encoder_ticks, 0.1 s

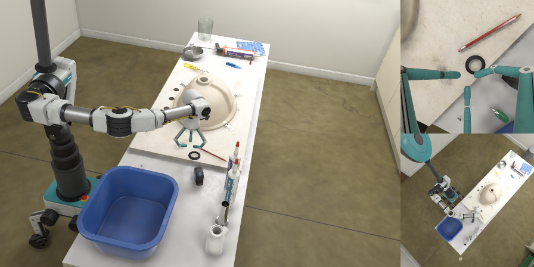R joints 101 9 -102 56 -80 83 -54, 666 41 56, 0 0 -100, 16 -99 0, 33, tips 0 -23 167, 20 12 168, -20 12 168. Torso joints 269. Base. Camera 888 -1201 1228, -11 75 -65, 98 20 7
3199,2153,886,2680,1140,2996,1431,33,0,-23,167,20,12,168,-20,12,168,269,0,0,2048

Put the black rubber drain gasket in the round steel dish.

3197,2153,885,2682,1138,2993,1433,33,0,-23,167,20,12,168,-20,12,168,269,0,0,2048
